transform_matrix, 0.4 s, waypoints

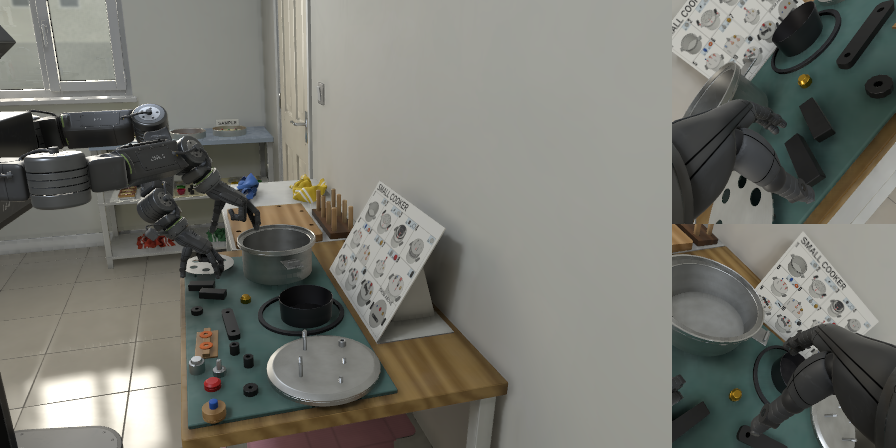R 618 -59 201, 0 0 -100, 98 17 0, 81, tips 13 -11 103, 20 89 104, 6 90 105, -8 34 56, -18 33 50. L 519 15 52, 0 0 -100, -100 7 0, 76, tips 13 5 104, 20 -84 105, 5 -84 105, -8 -33 56, -18 -33 50. Base. Camera 748 -1264 624, 8 94 -33, 100 -9 0
right matrix: -0.173 0.985 0.001 0.618 0.985 0.173 0.000 -0.059 -0.001 0.001 -1.000 0.201; gripper: 0.081; thumb: 0.013 -0.011 0.103; index: 0.020 0.089 0.104; middle: 0.006 0.090 0.105; ring: -0.008 0.034 0.056; little: -0.018 0.033 0.050
left matrix: -0.071 -0.997 0.000 0.519 -0.997 0.071 -0.002 0.015 0.002 0.000 -1.000 0.052; gripper: 0.076; thumb: 0.013 0.005 0.104; index: 0.020 -0.084 0.105; middle: 0.005 -0.084 0.105; ring: -0.008 -0.033 0.056; little: -0.018 -0.033 0.050
base: 0.000 0.000 0.000

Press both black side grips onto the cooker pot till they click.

right matrix: -0.173 0.985 0.001 0.618 0.985 0.173 -0.001 -0.059 -0.001 0.001 -1.000 0.201; thumb: 0.013 -0.010 0.103; ring: -0.009 0.034 0.055
left matrix: -0.072 -0.997 0.000 0.519 -0.997 0.072 -0.002 0.015 0.002 -0.001 -1.000 0.024; middle: 0.005 -0.083 0.105; ring: -0.009 -0.034 0.055; little: -0.017 -0.032 0.051
